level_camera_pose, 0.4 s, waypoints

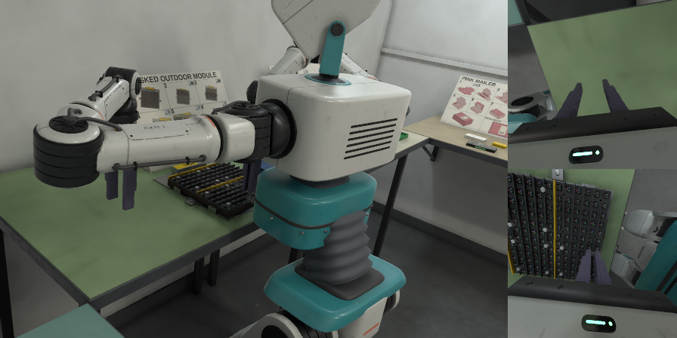R 50 491 1070, 0 100 0, 76 0 -64, 8. L -241 460 860, 0 100 0, -77 0 64, 50. Base. Camera 551, 5 38 92, 99 -13 0
R513623517500600500576500436008 L440615465500600500423500564050 B500500500

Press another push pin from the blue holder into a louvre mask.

R513625517500600501577500436000 L440615465500600500424500564050
